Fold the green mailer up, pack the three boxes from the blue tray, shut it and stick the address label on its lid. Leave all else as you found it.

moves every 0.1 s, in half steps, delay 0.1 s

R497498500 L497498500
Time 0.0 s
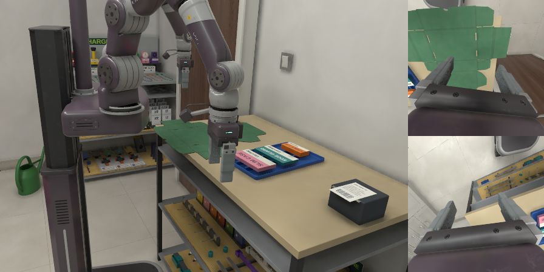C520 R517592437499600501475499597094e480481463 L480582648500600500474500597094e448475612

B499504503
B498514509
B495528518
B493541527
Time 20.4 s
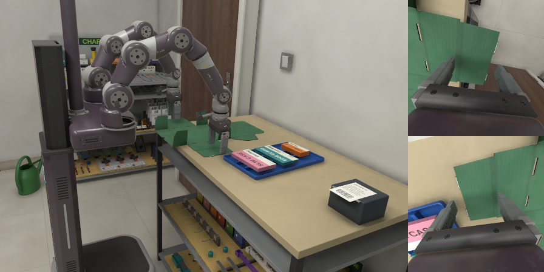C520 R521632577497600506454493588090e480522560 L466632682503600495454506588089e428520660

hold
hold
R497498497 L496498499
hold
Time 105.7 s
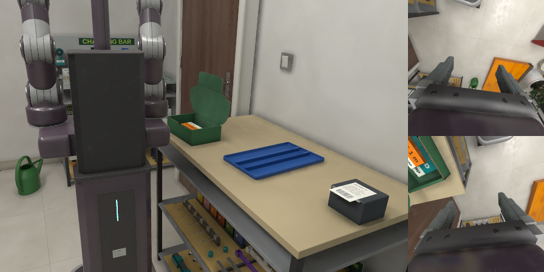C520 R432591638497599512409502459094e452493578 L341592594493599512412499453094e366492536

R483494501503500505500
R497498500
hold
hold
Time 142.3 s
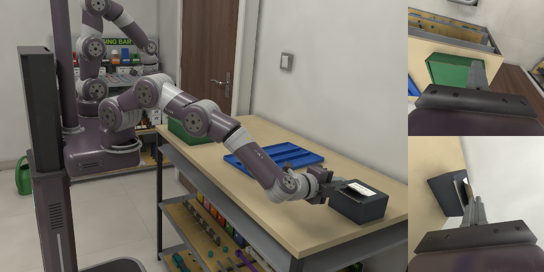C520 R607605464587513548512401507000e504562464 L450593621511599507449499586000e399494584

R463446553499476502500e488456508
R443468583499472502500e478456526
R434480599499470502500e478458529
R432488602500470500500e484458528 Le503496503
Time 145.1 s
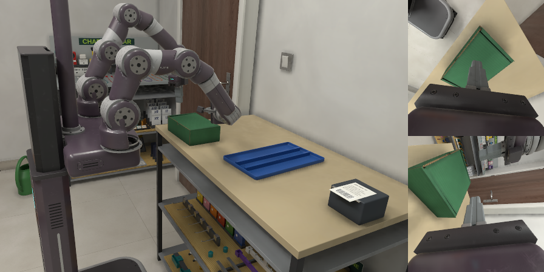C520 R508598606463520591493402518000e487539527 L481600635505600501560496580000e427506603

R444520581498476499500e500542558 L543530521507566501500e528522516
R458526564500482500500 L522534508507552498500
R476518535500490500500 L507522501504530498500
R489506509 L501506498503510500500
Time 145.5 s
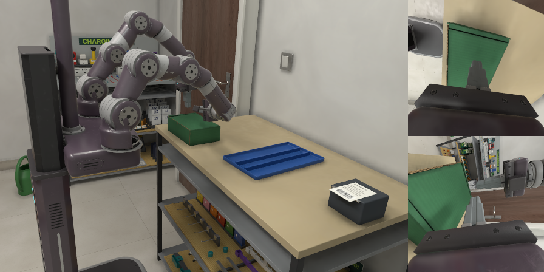C520 R499603620451521585490402518000e487546536 L487606639506600503586494551000e434510606

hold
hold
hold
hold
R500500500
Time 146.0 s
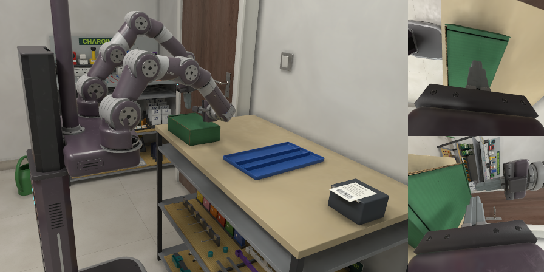C520 R498603620451521585490402518000e487546537 L487606638506600503586493551000e434510606

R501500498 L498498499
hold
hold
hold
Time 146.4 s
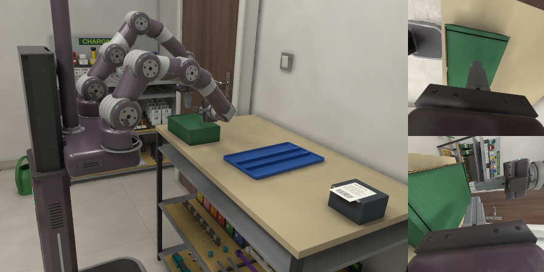C520 R499603620451521585490402518000e487546537 L487606639506600503586493551000e434510606

R519490459501510498530
R542480417501524498500
R557480391500532500500
R564488379500536500500
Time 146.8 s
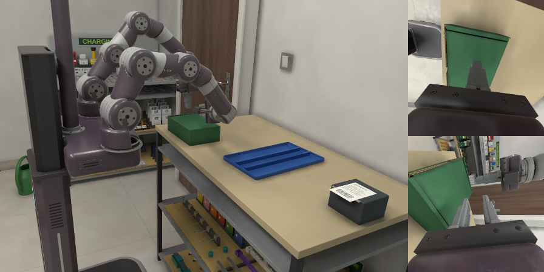C520 R507600605464521591492402519030e486539526 L487606639506600503586493551000e434510606

R569496375500538500500
R570498378500538500500e496484428
R571498377500538500500e495490432
R571498377500538500500e495492435
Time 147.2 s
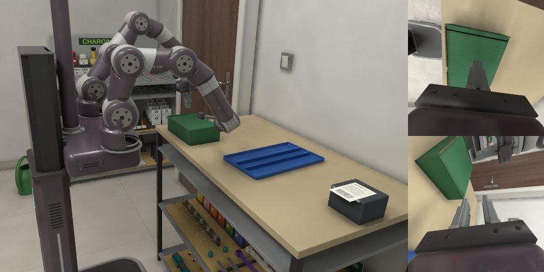C520 R523600579491520598498402520030e486535510 L487606638506600503586493551000e434511606

R571498377500538500500e498494438
R571500377500538500500e500496442
R571500377500538500500e500500445
R570502378500540500500e499502446
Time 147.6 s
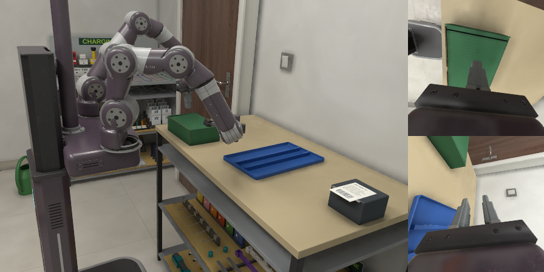C520 R539600553518520596504402519030e486534497 L487606638506600503586493551000e434511606

R569502375500540500500e500504448
R569500375500540500500e500506450
R572500375500540500500e499512455 Le500500500
R571500377500540500500
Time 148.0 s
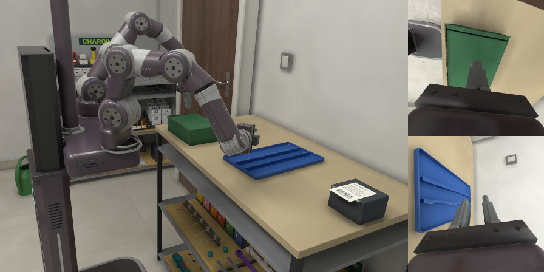C520 R555600527545519587509402517030e486536487 L487606638506600504586493551000e434511606

R571500377498540499500
R572502375498542499500
R572502375500542500500
R571504377501540498500
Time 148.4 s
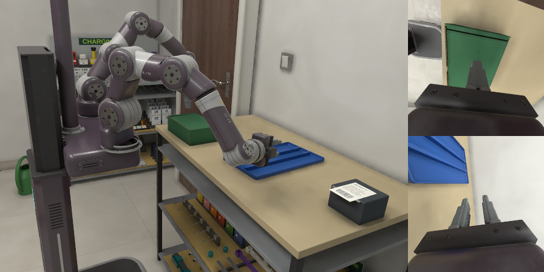C520 R571601500568520571514402514030e488539478 L487606638506600504586493551000e434511606

R571504377501540498500
R571508377498540499500e515534470 Le500500503
R573512378498534499500e524546463
R571518382500524500500e533560455 Le500500500
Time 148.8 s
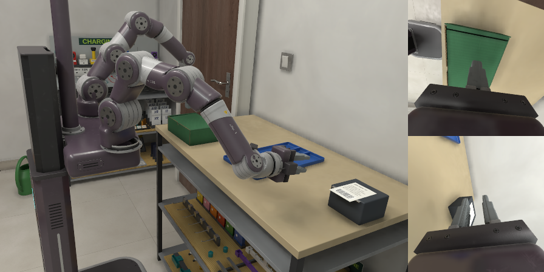C520 R587604475584519551516402510030e493547470 L487606638506600504586493551000e434511606

R563528401
R549532424
R527522460498504499500
R507506485
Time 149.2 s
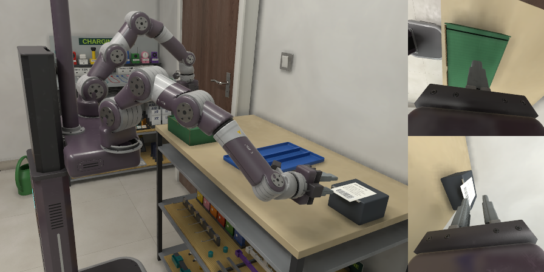C520 R599610459586519547517402509030e499560462 L488606638506600504586493551000e434511606

hold
hold
hold
hold
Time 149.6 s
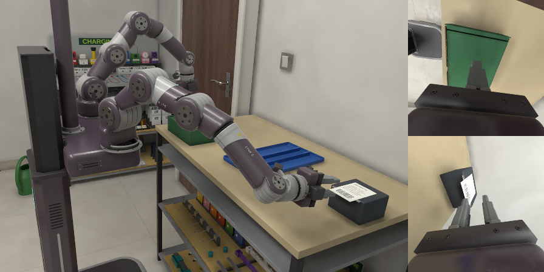C520 R599610459587519546517402509030e499560462 L487606638506600504586493551000e434511606

R505524504503500497500
R511546509505502494497
R517544511505502494500
R519526511
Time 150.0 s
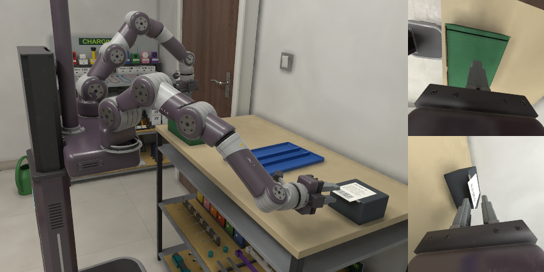C520 R602617460587515546514401506027e502569462 L488606638506600504586493551000e434511606

R524510515500500497500
R527500518
R524496515
R518496510500502500497
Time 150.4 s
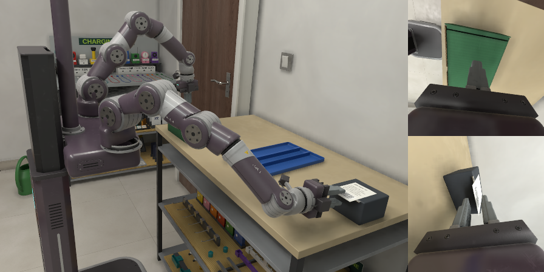C520 R607619464587514547513401507027e505573464 L487606638506600504586493551000e434511606

R513496509
R509496508
R505498504
hold
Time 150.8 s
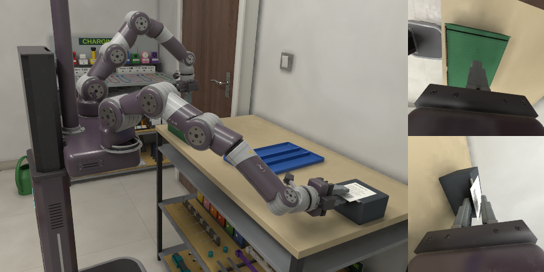C520 R610619465588514546513401506024e506575465 L487606638506600504586493551000e434511606

hold
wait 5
R496494502
hold
R496496502
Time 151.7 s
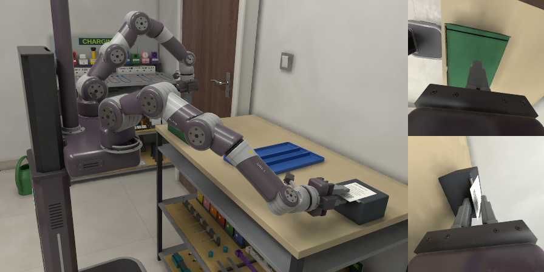C520 R610619465588514546513401506024e506574465 L487606638506600504586493551000e434511606

hold
hold
R497496500500500500476
hold
hold
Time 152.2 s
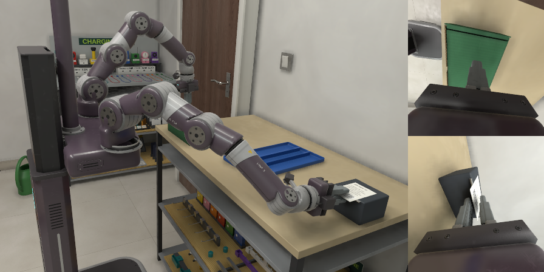C520 R610619465588514546513401506000e506574465 L487606638506600504586493551000e434511606

hold
hold
hold
hold
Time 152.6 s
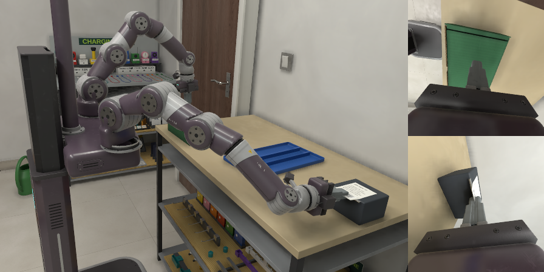C520 R610619465588514546512401506000e506574465 L487606638506600504586493551000e434511606

R497496500500498500500
R497488500
R500480500499498502500
R502474501497500503500
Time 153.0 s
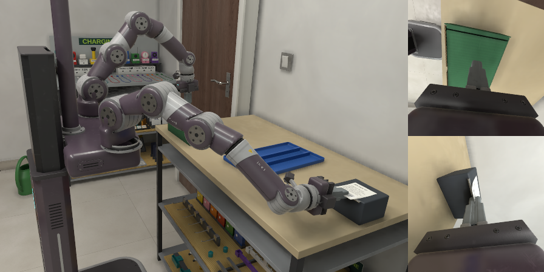C520 R610617465587514547513401506000e506573465 L488606638506600504586493551000e434511606

R503468503497500503500
R503464505497500503500
R503460505497500503500
R502456504497500503500
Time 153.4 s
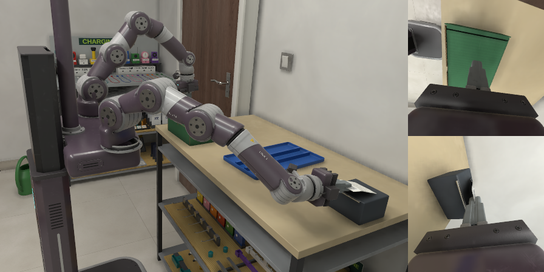C520 R611610465587517546515402508000e506566466 L487606638506600504586493551000e434511606

R499454502496498505500
R497454500e495468503
R496470499500500503500e496482502
Re499496502
